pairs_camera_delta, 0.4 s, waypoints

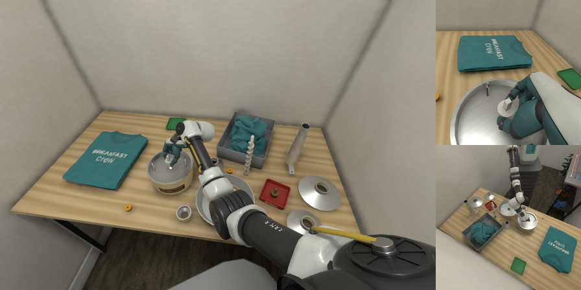R -205 66 793, -33 85 42, -71 -52 48, 14, tips 16 27 124, 16 67 125, 7 45 63, -10 43 56, -22 42 51. Base. Head -23 46. Camera 751, 0 -70 -72

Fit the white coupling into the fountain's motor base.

position x=+0 y=+5 z=+5 rotation rx=+0.1 ry=+0.1 rz=+0.1 grip=-14 thumb thumb_x=+1 thumb_y=+19 thumb_z=-6 index index_x=+2 index_y=-19 index_z=-6 middle middle_x=+0 middle_y=+0 middle_z=+0 ring ring_x=+0 ring_y=+0 ring_z=+0 little little_x=+1 little_y=-1 little_z=+1 | base forward=+0 left=+0 turn_left=+0.0 | head pan=+1.0 tilt=+0.0
